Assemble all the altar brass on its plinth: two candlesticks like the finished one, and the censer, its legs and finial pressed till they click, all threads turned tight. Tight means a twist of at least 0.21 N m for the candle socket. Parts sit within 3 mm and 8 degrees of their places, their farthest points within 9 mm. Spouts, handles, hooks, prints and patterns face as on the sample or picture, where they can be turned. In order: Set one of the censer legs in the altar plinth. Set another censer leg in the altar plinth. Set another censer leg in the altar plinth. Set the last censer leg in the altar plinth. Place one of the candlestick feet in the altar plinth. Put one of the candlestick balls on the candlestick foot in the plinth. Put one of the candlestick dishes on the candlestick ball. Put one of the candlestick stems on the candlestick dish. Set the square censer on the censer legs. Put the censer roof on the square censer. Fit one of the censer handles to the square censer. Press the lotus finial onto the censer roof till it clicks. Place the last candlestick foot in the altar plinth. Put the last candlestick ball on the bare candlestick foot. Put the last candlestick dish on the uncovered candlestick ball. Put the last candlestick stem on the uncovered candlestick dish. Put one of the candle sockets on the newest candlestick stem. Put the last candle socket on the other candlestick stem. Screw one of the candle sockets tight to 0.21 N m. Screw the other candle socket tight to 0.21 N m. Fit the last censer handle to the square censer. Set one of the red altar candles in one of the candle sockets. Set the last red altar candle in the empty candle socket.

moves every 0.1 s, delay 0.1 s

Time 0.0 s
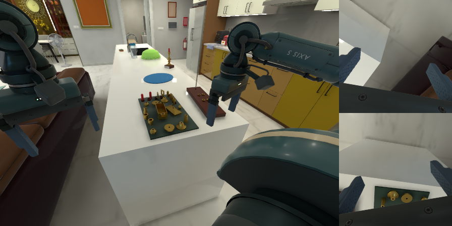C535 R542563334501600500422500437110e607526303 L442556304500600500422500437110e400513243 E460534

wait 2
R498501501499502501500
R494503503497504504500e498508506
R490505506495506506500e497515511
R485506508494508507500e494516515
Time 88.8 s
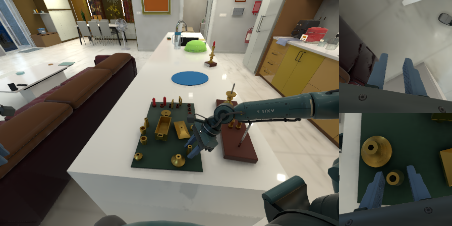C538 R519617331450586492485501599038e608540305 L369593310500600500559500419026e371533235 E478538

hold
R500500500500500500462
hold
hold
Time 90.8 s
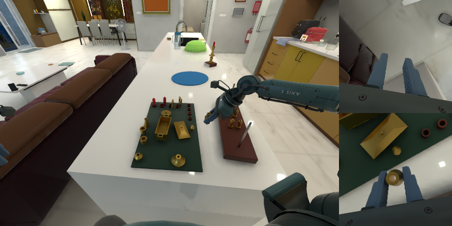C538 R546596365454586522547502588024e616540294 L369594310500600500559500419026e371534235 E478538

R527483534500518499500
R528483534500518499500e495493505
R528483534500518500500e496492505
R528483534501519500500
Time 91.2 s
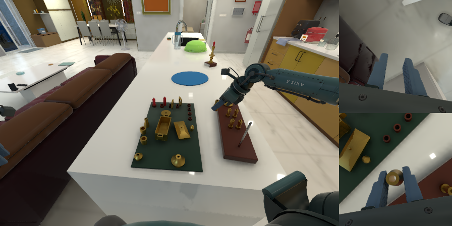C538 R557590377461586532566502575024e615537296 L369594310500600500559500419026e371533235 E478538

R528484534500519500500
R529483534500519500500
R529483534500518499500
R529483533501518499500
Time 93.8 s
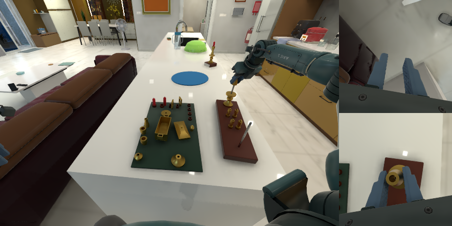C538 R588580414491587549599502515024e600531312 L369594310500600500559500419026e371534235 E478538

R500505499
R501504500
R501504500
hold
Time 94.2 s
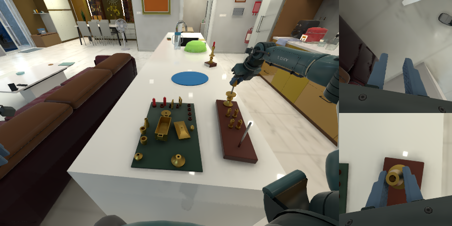C538 R588581414491586550599502515024e600532312 L370594310500600500559500419026e371534235 E478538

hold
hold
R502502500499500499500
R503501500
hold
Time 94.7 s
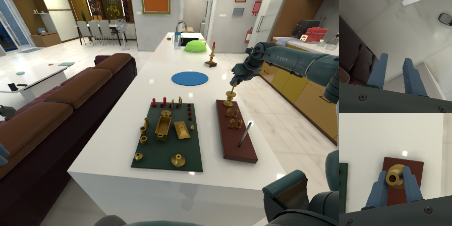C538 R589581413492587549599501515024e600532312 L369594310500600500559500419026e371533235 E478538

R501500499
R500501499
R500502500
hold
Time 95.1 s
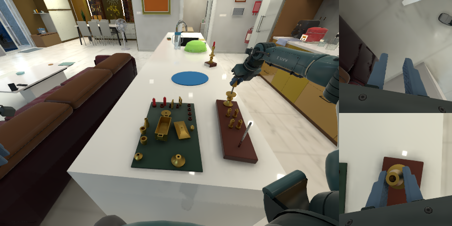C538 R589582413492587549599501515024e600532312 L369594310500600500559500419026e371533235 E478538

hold
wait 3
R500498499
hold
hold
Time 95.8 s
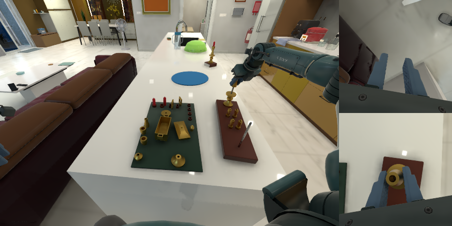C538 R589582413492587549599501515024e600532312 L369594310500600500559500419026e371534235 E478538

hold
R501508499
R501517500
R501523500
R500523499
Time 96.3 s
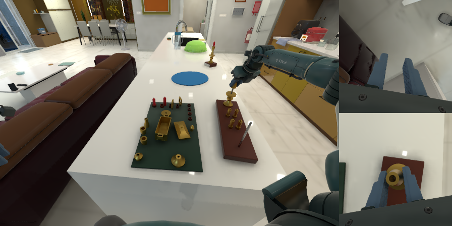C538 R589586413492587549599501515024e600534312 L369594310500600500559500419026e371534235 E478538

R500518499
R500512500500500500510
R500506500500500500509
hold
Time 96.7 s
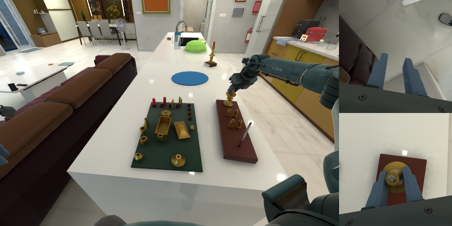C538 R589593413492587549599501515034e600536313 L369594310500600500559500419026e371534235 E478538

hold
hold
hold
R501493496
R501484491
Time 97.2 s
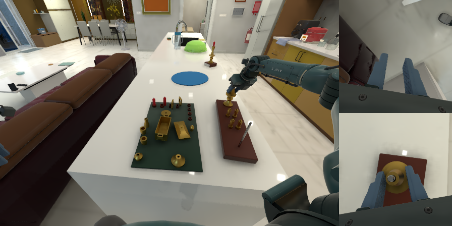C538 R589592413492587549599501515033e601536312 L369594310500600500559500419026e371533235 E478538

R502474488
R500469487
R490478487498501500500
R477492486496503500500
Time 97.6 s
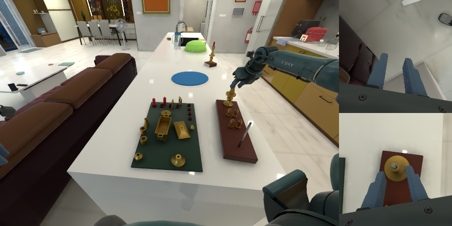C538 R586581407492587548599501514033e605533308 L369594310500600500559500419026e371534235 E478538

R463504482494504499500
R455510478492504499534e493492505
R452513476492505499500
R452513476492505499500
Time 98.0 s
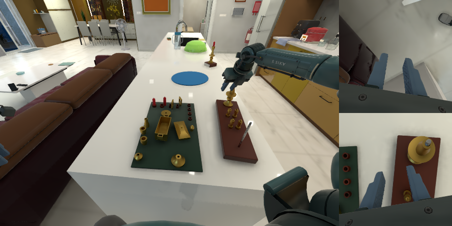C538 R570585399496592540600501508046e603530309 L369594310500600500559500419026e371534235 E478538

R451514475492505499500
R451513475492505500500
R451513475492505500500e478493515
R451513475491505500500e474492516
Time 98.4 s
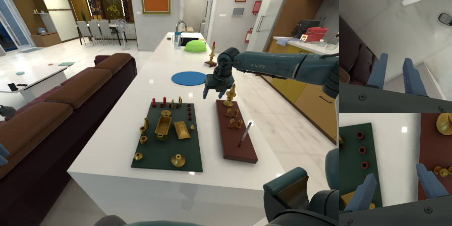C538 R549590389499596529600500500067e595528315 L369594310500600500559500419026e371534235 E478538

R451513476492505500500
R451514475492505501500
R450513475492505501500
R451512476492505501500
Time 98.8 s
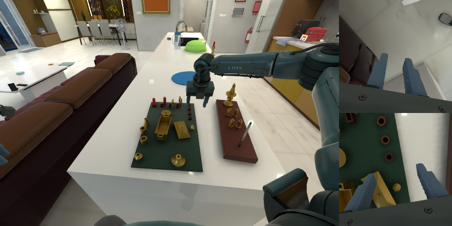C538 R528596378501598518600500493067e583526321 L369593310500600500559500419026e371533235 E478538

R450512476492505501500
R450513475492505501500e462501513
R451513475492505501500e461501511
R453512476492504501500
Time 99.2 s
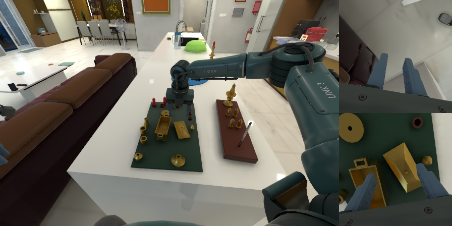C538 R507601368501600506599500485067e568527327 L369593310500600500559500419026e371533235 E478538

R461509481494503501500
R472507486496503501500
R486504493498502501500
hold
